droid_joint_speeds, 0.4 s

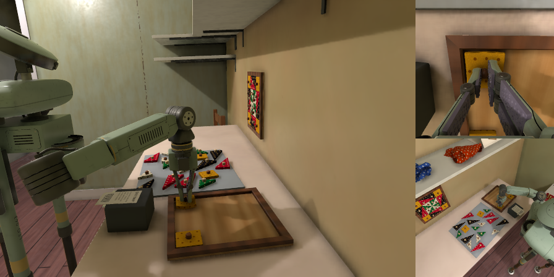R joints 75 104 -71 115 -69 100 -50, 622 -98 43, 0 0 -100, 100 8 0, 9. Torso joints 519. Base. Camera 668 -890 426, 4 97 -25, 100 -5 -4

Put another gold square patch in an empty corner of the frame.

[0.01, 0.00, 0.00, 0.03, 0.00, -0.01, 0.02, 0.93, 0.000, 0.000, 0.000, 0.000]
